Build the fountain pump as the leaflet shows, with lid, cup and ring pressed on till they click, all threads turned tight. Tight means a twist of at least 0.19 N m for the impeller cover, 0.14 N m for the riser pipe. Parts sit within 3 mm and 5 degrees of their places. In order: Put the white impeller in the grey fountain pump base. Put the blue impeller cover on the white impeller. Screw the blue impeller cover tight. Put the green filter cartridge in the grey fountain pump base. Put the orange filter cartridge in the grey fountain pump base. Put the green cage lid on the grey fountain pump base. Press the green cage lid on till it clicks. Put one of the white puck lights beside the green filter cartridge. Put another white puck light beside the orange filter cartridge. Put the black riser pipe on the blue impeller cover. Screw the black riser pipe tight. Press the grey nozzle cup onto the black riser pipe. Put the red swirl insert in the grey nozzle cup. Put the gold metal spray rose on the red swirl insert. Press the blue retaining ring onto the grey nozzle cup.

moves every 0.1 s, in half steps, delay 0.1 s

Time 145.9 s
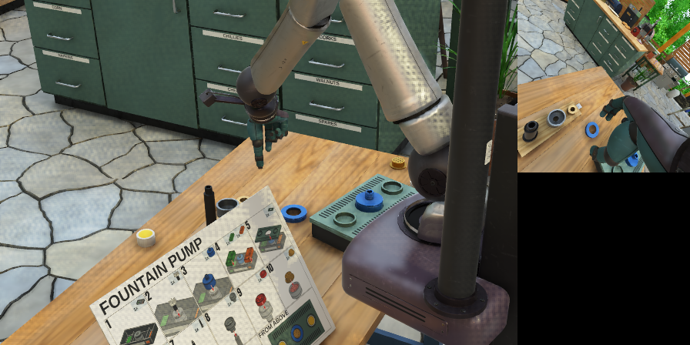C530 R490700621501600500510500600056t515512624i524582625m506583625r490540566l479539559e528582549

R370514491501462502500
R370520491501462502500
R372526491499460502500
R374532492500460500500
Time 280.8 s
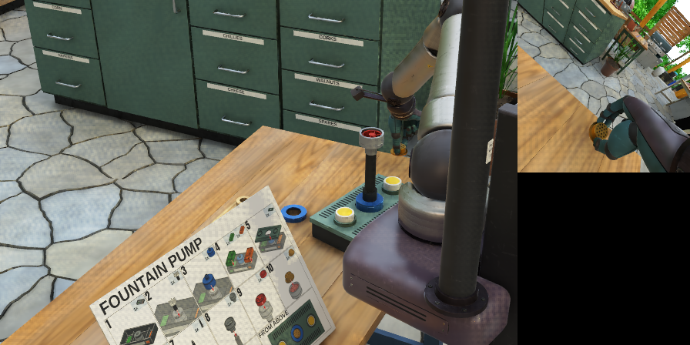C530 R577736691500600500537500593024t515526625i524565626m506566625r490537564l480537558e590623604

R494428484
R491404475
R484388460499500502500
R482382447
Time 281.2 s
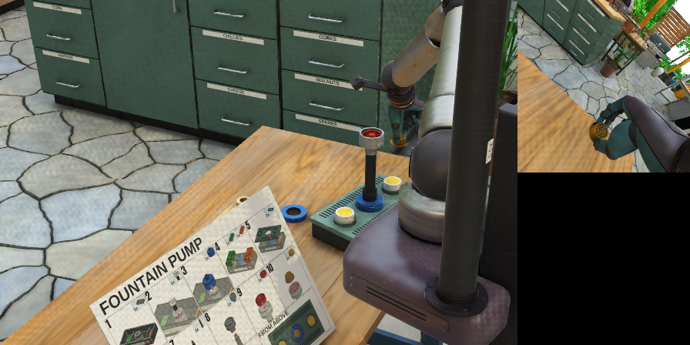C530 R576727689500600500537500593024t515526625i524565626m506566625r490537564l480537558e591616600

R475384435
R470388423
R464398413
R462406404499500502500
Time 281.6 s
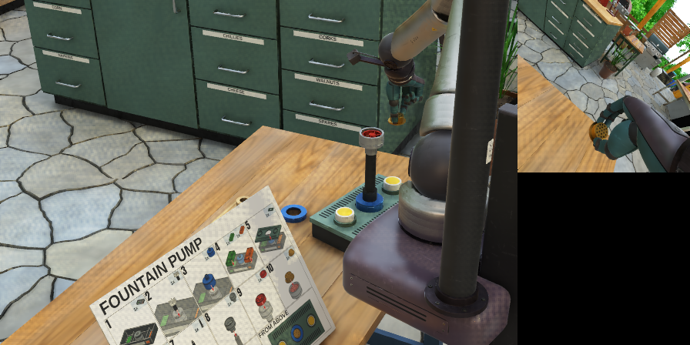C530 R572708679499600500537500593024t515526625i524565626m506566625r490537564l480537558e591600589

R460414397
R457422393
R456430388
R454438383
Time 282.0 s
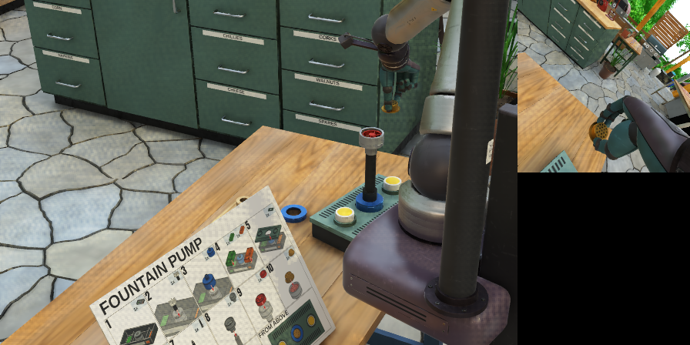C530 R566693663498600500537500593024t515526625i524565626m506566625r490537564l480537558e588586573

R453448379499500502500
R451456378
R452470381
R456482388
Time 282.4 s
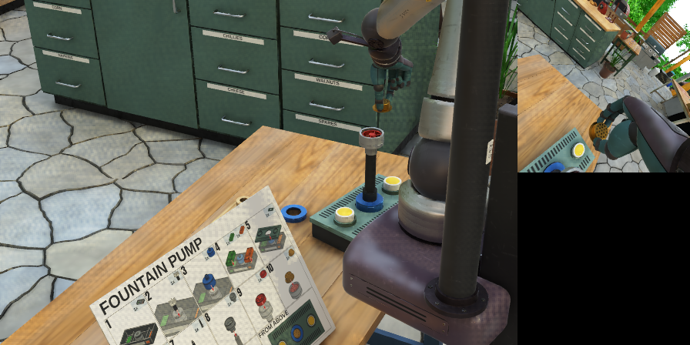C530 R558683643498600501537500593024t515526625i524565626m506566625r490537564l480537558e582575554

R466500412
R475512439
R488514468
hold
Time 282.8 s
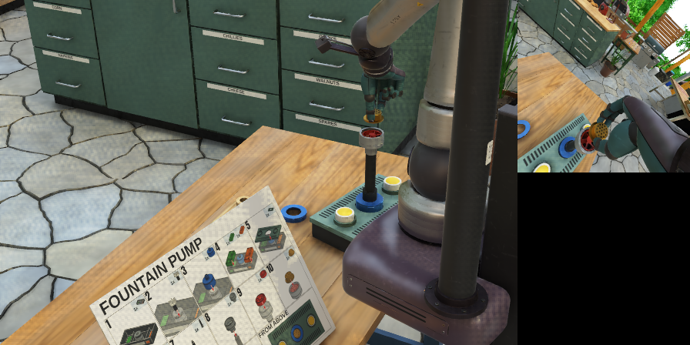C530 R552682627498600501537500593024t515526625i524565626m506566625r490537564l480537558e575571541

R499502496
hold
hold
hold
hold
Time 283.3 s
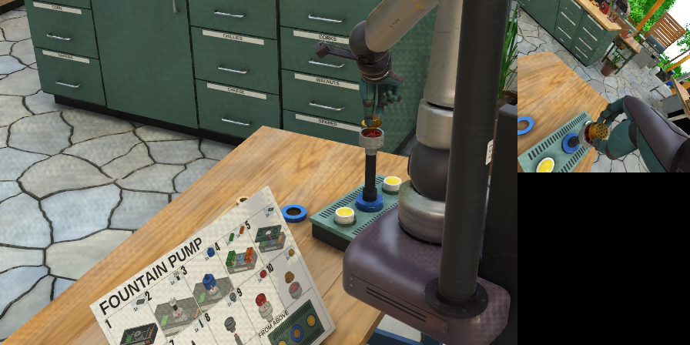C530 R551683626498600500537501593024t515526625i524565626m506566625r490537564l480537558e575571541

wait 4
R502500501
hold
hold
hold
R502510501
R501522502
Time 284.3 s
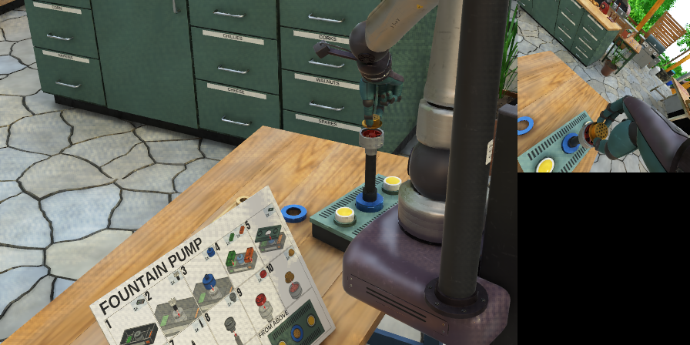C530 R551683626498600500537501593024t515526625i524565626m506566625r490537564l480537558e575571541

R501528502
R502528501
R501522498
R501516498
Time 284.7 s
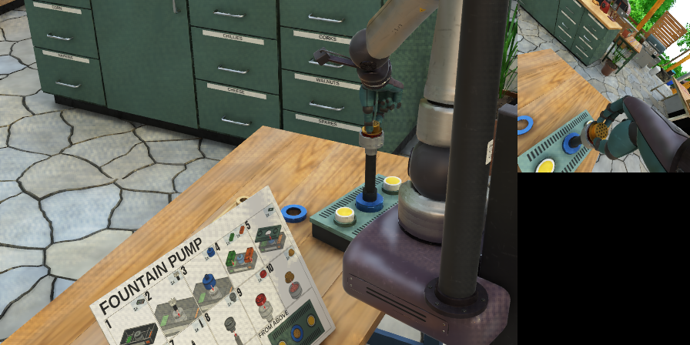C530 R551688626498600500537501593024t515526625i524565626m506566625r490537564l480537558e576572546

hold
R502504501
hold
hold
hold
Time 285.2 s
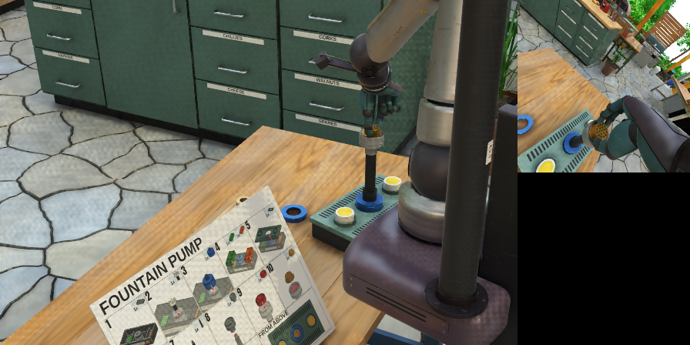C530 R551689626498600500537501593025t515525625i524565626m506566625r490536564l480536558e576573548

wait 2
Rt501509498i499495499m500497499r500499501l500499501
Rt500501500i500499500m500499500r500500499l500500501
R501500498t500498500i500502500m500502500r500500499l500501500
Rt500496500i500505500m500504500r500500499l500501499
Rt500491499i500513499m500511500r500501501l500501500
Rt501479499i500527498m500523500r500502502l500501501
Ri500531497r500503502
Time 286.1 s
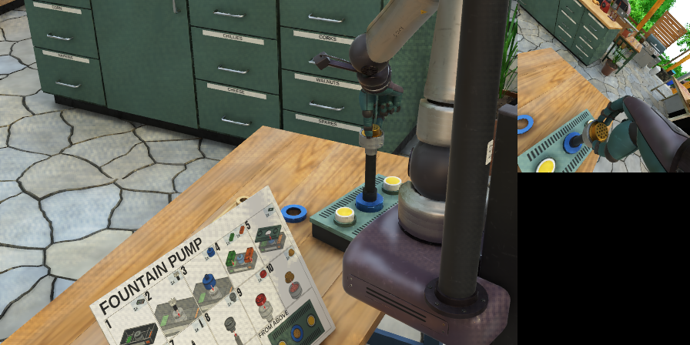C530 R551689626498600500537501593040t514519624i524573626m506573625r490537564l479538558e576573548

Rt500488500i500515499
Rt500496500i500501501l500501501
Rr500501501
Ri500496501
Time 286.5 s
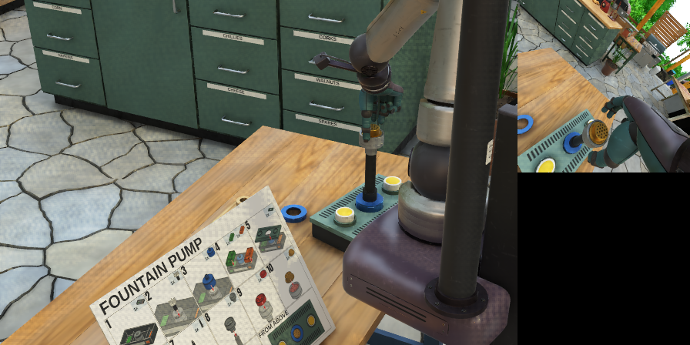C530 R551689626498600500537501593074t515503624i524593625m506590625r490539566l479539559e576573548

hold
R502492501
R502480501
R500466500
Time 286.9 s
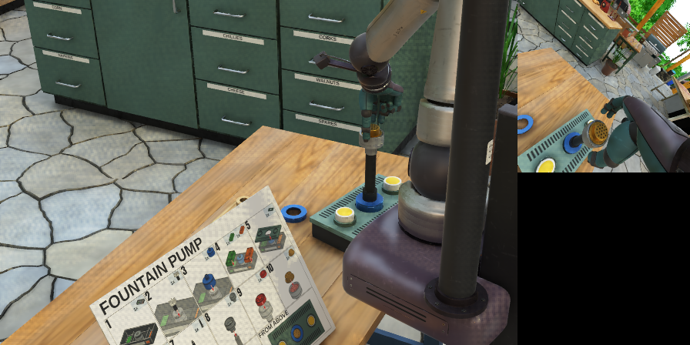C530 R551689626498600500537501593073t515503624i524590625m506590625r490540566l479539560e576573548

R501452498
R487452501
R464460509500502500500
R437486518500506500500
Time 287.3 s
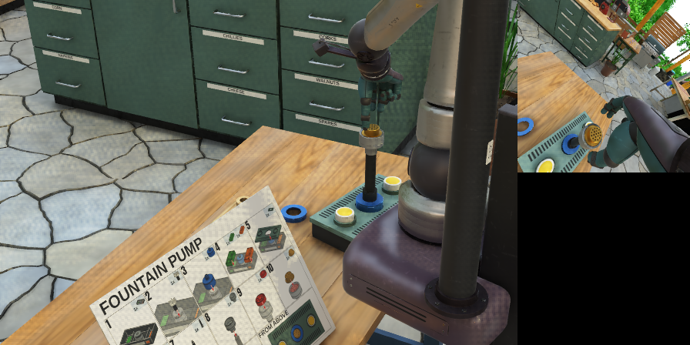C530 R550681626498600500537501593073t515503624i524590625m506590625r490540566l479539560e575571541

R411516527500508500500
R398546530500510500500
R394566531500510500500
R401582528501510498500e467564649
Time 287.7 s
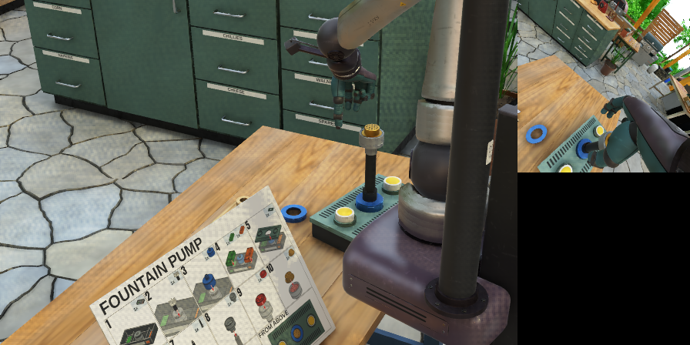C530 R535684631498600500541501591073t515503624i524590625m506590625r490540566l479539560e575574553

R408594526501510498500
R419604523501510498500
R428610519501510498500
R440616514501510498500
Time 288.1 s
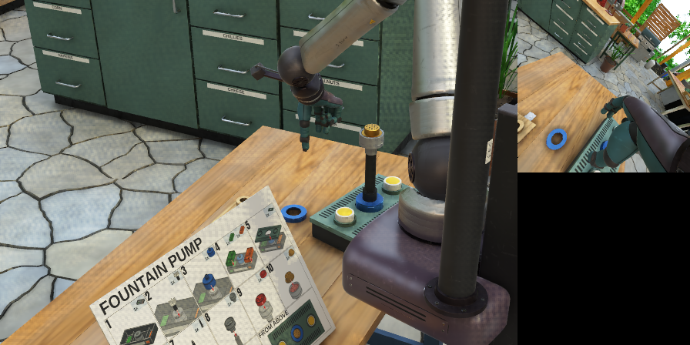C530 R520700635499600500547501588073t515503624i524590625m506590625r490540566l479539560e567585577

R451622511500510500500
R462622508500510500500
R471620506502510501500
R482604503502508499500
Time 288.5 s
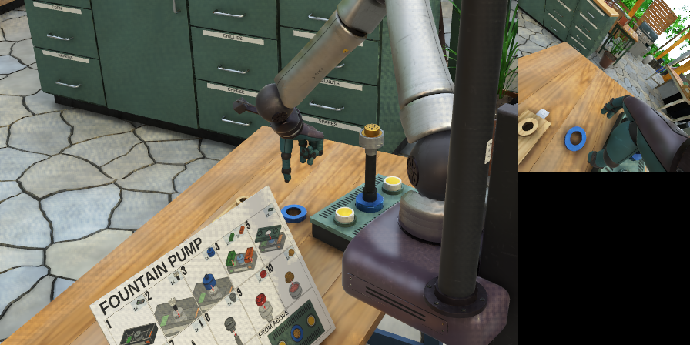C530 R511721637500600499552501586073t515503624i524590625m506590625r490540566l479539560e556600592

R491582502
R498554499500502500500
hold
R501510498
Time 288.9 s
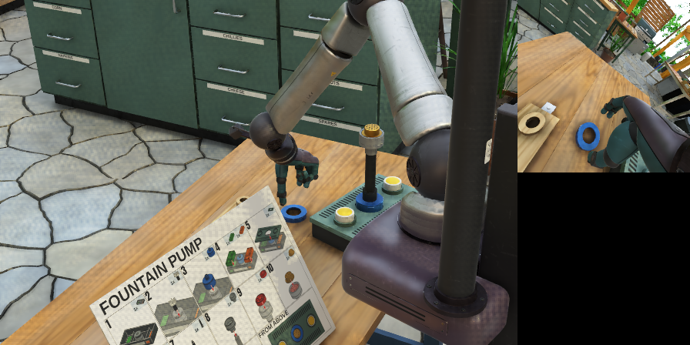C530 R509735638500600500554500584073t515503624i524590625m506590625r490540566l479539560e548612599

hold
hold
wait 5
R502514499
R501530498
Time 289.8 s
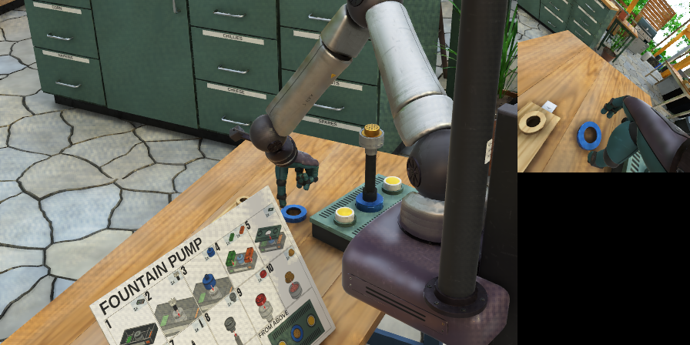C530 R509735638500600500554500584073t515503624i524590625m506590625r490540566l479539560e548613599

R501550498e488542520
R501558498
R502552499
R502540499
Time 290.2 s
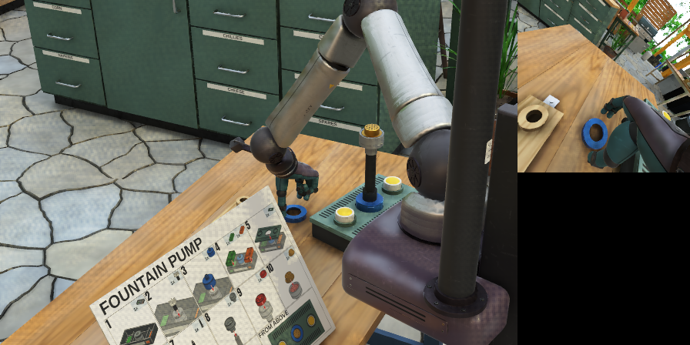C530 R509744638500600500554500584073t515503624i524590625m506590625r490540566l479539560e546618602

R501522498
R501510498
hold
hold
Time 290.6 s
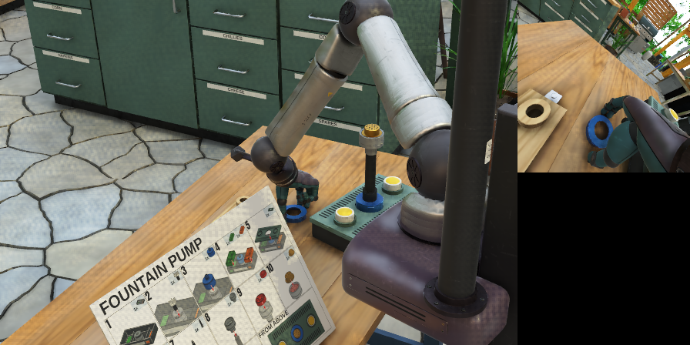C530 R509748638500600500554500584073t515503624i524590625m506590625r490540566l479539560e544622603

hold
Rt500506500i500495500m500495500
hold
Ri500495500
Rt500505500i500495500m500495500
Rt500505500i500495500m500495500
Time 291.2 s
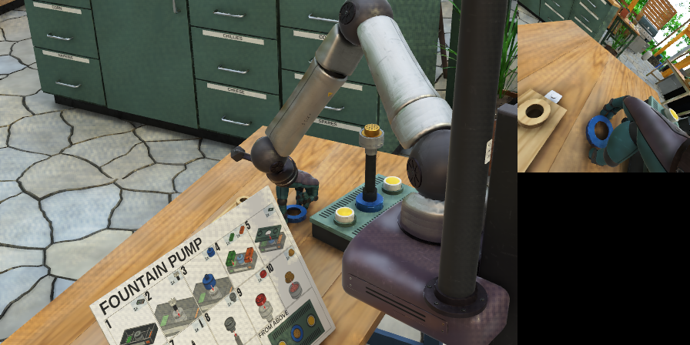C530 R509748638500600500554500584063t515508624i524586625m506586625r490540566l479539560e544622603

Rt500505500i500495500
Rt500504500i500495500m501495500
Rt500499500i500499500m501500500
Rt501522497i499490499m500491498r500501498l500500499
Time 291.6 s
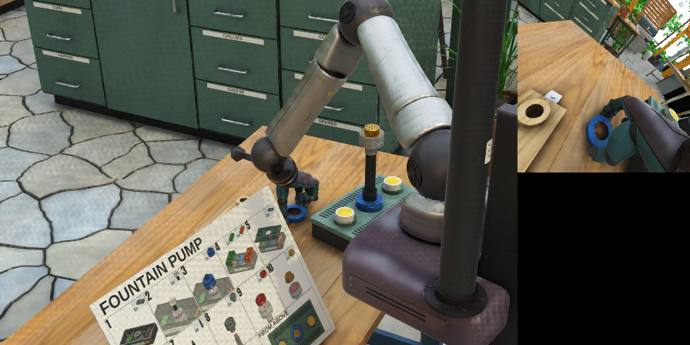C530 R509748638500600500554500584055t515511624i524581625m506582625r490540566l479539560e544622603

Rt504543488i498480497m499481495r500500497l500500497
Rt506557476i497471493m499473491
Rt506554477i497470493m499472491r500500497l501500497
R502488499t506555475i497467491m500470489r500500497l501501497
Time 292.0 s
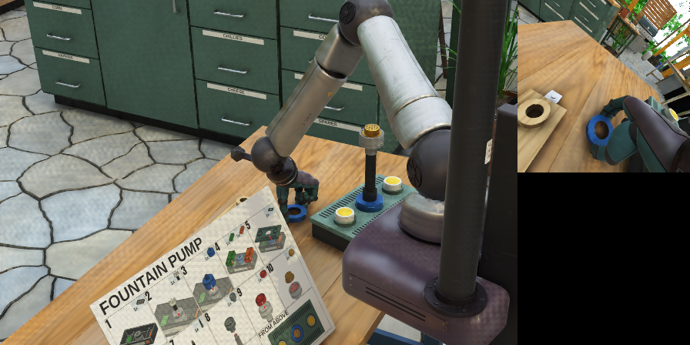C530 R509748638500600500554500584051t515515624i524581625m506581625r491540564l479539557e544622603

R502468499
R502450501m500470490r499500497l500500498
R500442500l500500498
R501452498t508555474r500501497l500500498
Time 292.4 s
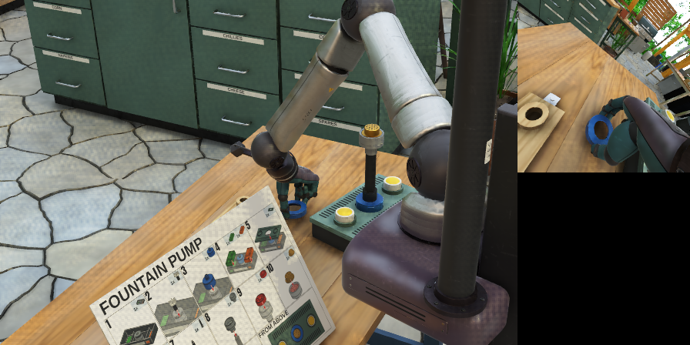C530 R509744638500600500554500584050t514515624i525580625m507580625r490540561l479540554e546619602

hold
R501488498r500501498l500501498
hold
hold
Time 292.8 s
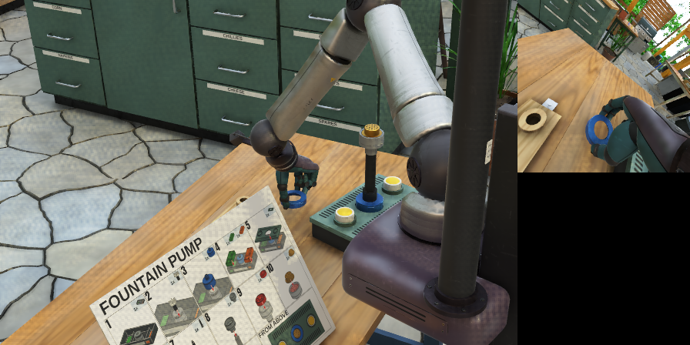C530 R509738638500600500554500584050t515515624i525580625m507580625r490541558l479540552e547615600

Rr500501499l500501499
Rr500496506l502497506
Rr500496506
Rr500496506
Rr500496505l502497505
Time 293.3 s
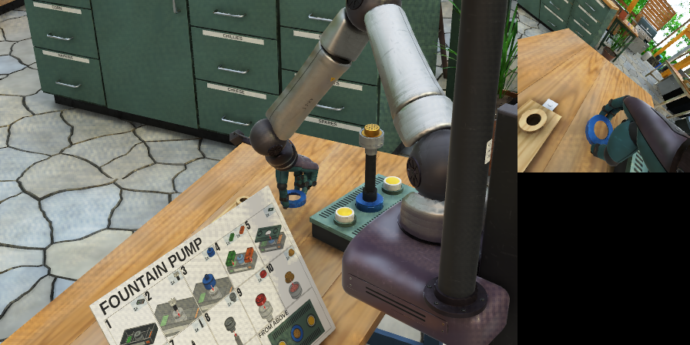C530 R509738638500600500554500584050t515515624i525580625m507580625r490538561l480538556e547615600

Rr500496504l503497504
Rl503497504
hold
hold
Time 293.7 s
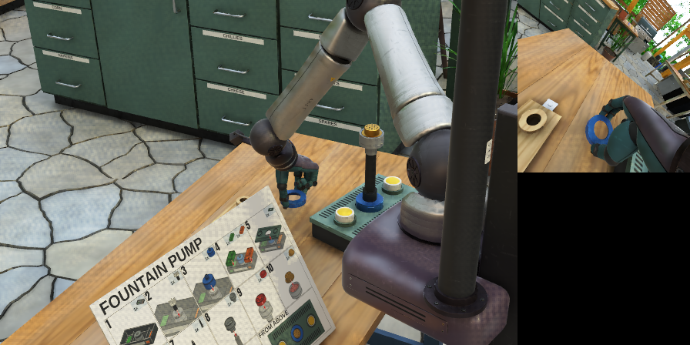C530 R509738638500600500554500584050t515515624i525580625m507580625r491534568l481534561e547615600

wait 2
R502480499
R505458497500498500500
R507426498500496500500
R512400495500492500500
R518380495500492500500
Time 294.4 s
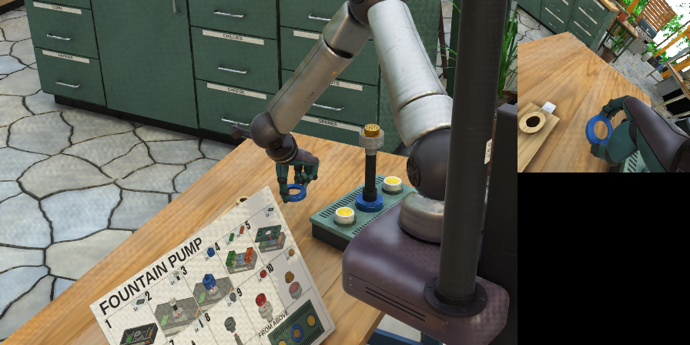C530 R510732638500600500554500584050t515515624i525580625m507580625r491534568l481534561e549610598

R524370490500490500500e559412438
R532368488500490500500
R541368487500490500500
R550374483500490500500
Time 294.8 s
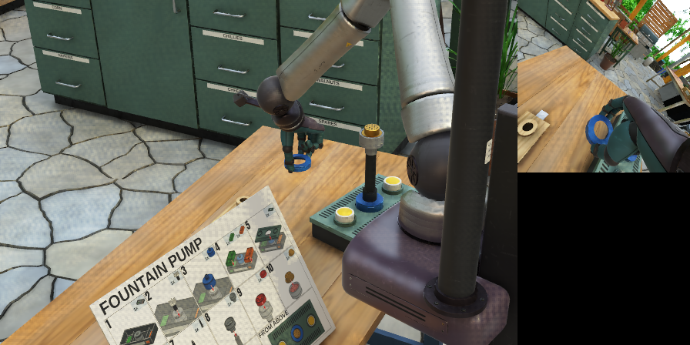C530 R513711637500600500549500587050t515515624i525580625m507580625r491534568l481534561e559595588

R562378480500492500500
R575388475500492500500
R587398472500490500500
R600418468498490499500
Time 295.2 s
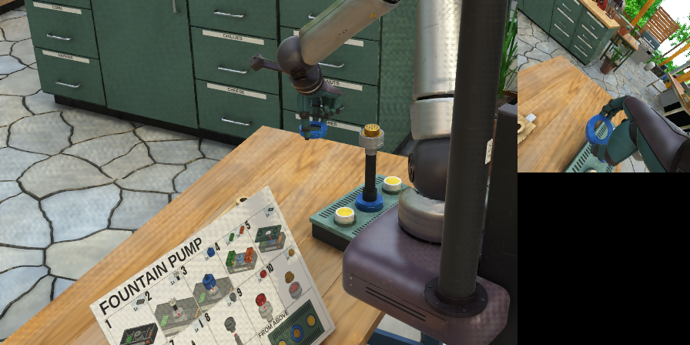C530 R523690634499600500544500590050t515515624i525580625m507580625r491534568l481534561e570581570

R612440465499490498500
R614474463501492498500
R607504466500492500500
R580526475
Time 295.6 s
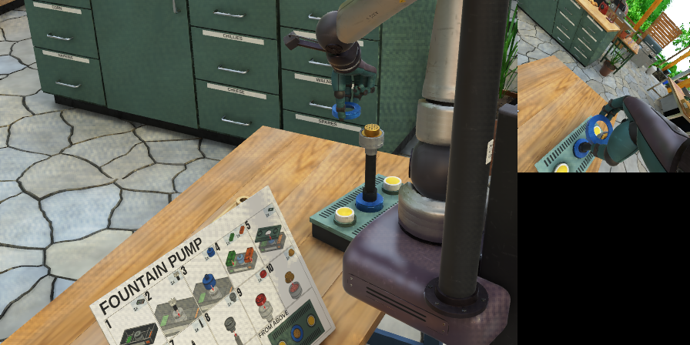C530 R541679629500600500539500592050t515515624i525580625m507580625r491534568l481534561e575572547

R548532484
R522526494
hold
hold
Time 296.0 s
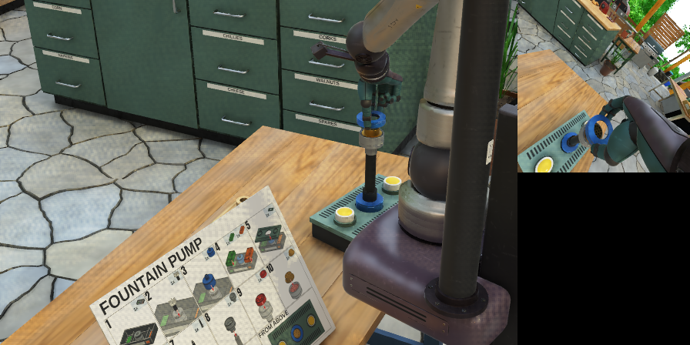C530 R551683625500600500537500593050t515515624i525580625m507580625r491534568l481534561e575571542

hold
hold
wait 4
R500510500
R500522500
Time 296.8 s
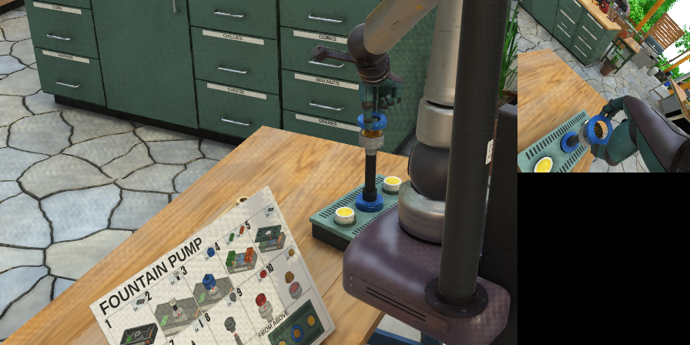C530 R551684625500600500537500593050t515515624i525580625m507580625r491534568l481534561e575571543

R500528500
R501526498
R501522498
R501516498
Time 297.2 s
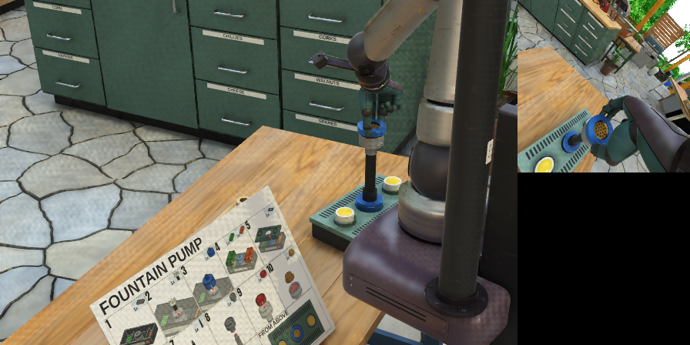C530 R551689625500600500537500593050t515515624i525580625m507580625r491534568l481534561e576572547

hold
hold
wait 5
R502504501
R502508501
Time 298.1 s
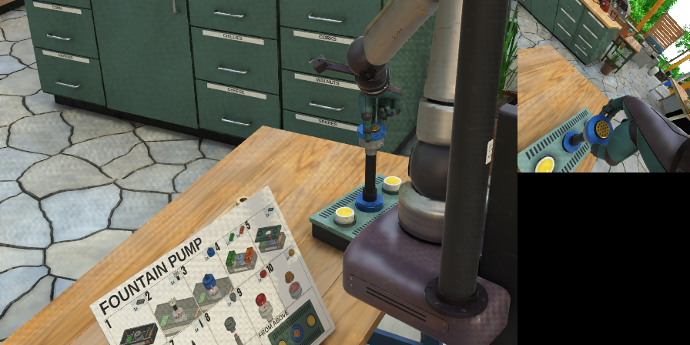C530 R551690625500600500537500593050t515515624i525580625m507580625r491534568l481534561e576573549

R501514498
R501516498
R501518498
R501524498
